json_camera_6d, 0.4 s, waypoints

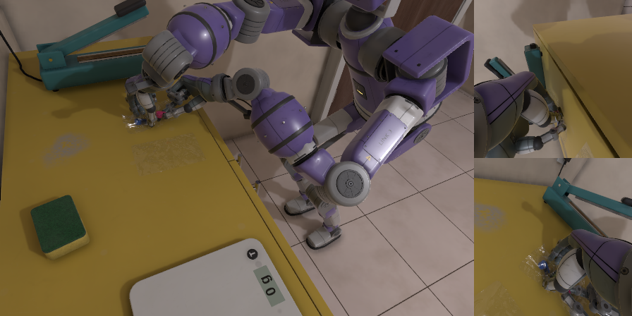R -221 -100 741, -7 69 72, -68 -56 47, 36, tips 15 21 124, 24 73 125, 6 73 125, -10 40 65. L -168 -113 750, -82 57 4, 43 67 -61, 0, tips 15 -36 124, 16 -54 126, 6 -45 64, -10 -42 57. Camera 488, 7 -70 -71
{"right": {"position": [-0.221, -0.100, 0.741], "rotation": [-0.725, 0.460, -0.512, -0.685, -0.559, 0.468], "gripper": 0.036, "thumb": [0.015, 0.021, 0.124], "index": [0.024, 0.073, 0.125], "middle": [0.006, 0.073, 0.125], "ring": [-0.010, 0.040, 0.065]}, "left": {"position": [-0.168, -0.113, 0.750], "rotation": [0.374, 0.487, 0.789, 0.426, 0.666, -0.612], "gripper": 0.000, "thumb": [0.015, -0.036, 0.124], "index": [0.016, -0.054, 0.126], "middle": [0.006, -0.045, 0.064], "ring": [-0.010, -0.042, 0.057]}}

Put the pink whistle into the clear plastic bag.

{"right": {"position": [-0.221, -0.099, 0.741], "rotation": [-0.725, 0.461, -0.511, -0.685, -0.558, 0.468], "gripper": 0.036, "thumb": [0.015, 0.021, 0.124], "index": [0.024, 0.072, 0.125], "middle": [0.006, 0.073, 0.125], "ring": [-0.010, 0.040, 0.064]}, "left": {"position": [-0.170, -0.111, 0.751], "rotation": [0.375, 0.486, 0.789, 0.425, 0.666, -0.612], "gripper": 0.000, "thumb": [0.016, -0.044, 0.122], "index": [0.017, -0.047, 0.123], "middle": [0.006, -0.045, 0.064], "ring": [-0.010, -0.041, 0.058]}}
